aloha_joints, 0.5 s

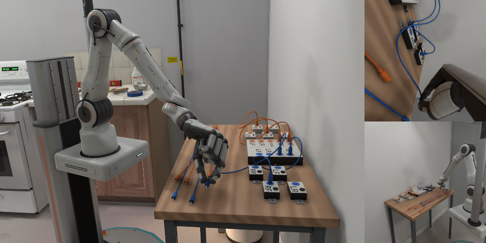R joints -2 11 131 -134 40 79, 636 -129 923, 22 -71 -67, 97 18 13, 0, tips 20 53 177, 23 80 179, 9 64 89, -14 60 79, -31 59 72. Torso joints 468. Base. Camera 1008 -888 1347, -49 83 -28, 87 50 -6
[-0.033, 0.193, 2.288, -2.331, 0.707, 1.386, 0.00, 0.020, 0.053, 0.177, 0.023, 0.080, 0.179, 0.009, 0.064, 0.089, -0.014, 0.060, 0.079, -0.031, 0.059, 0.072, 0.468, 0.000, 0.000, 0.000]

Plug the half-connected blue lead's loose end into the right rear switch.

[-0.030, 0.061, 2.197, -1.831, 0.558, 1.287, 0.00, 0.022, 0.061, 0.175, 0.024, 0.072, 0.176, 0.009, 0.064, 0.090, -0.015, 0.061, 0.080, -0.030, 0.059, 0.073, 0.468, 0.000, 0.000, 0.000]
